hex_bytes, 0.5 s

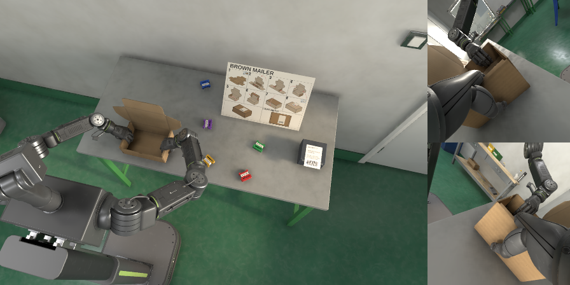R -274 1437 600, -15 99 1, -99 -15 3, 4, tips 13 32 103, 18 50 105, 3 47 105, -11 46 102, -23 45 91. L -486 1436 661, 14 99 -4, -96 14 26, 5, tips 13 -29 103, 17 -46 106, 4 -47 105, -11 -48 102, -24 -47 92. Base. Camera 2237, -2 91 41, 100 3 0

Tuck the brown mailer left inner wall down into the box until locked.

7F18247DF7FA805809FFF80B7F580C7FB7F88018008008008008008008008008007F17E37DF7F47F9816FFF800800800800800800800800800800800800800800800800800800
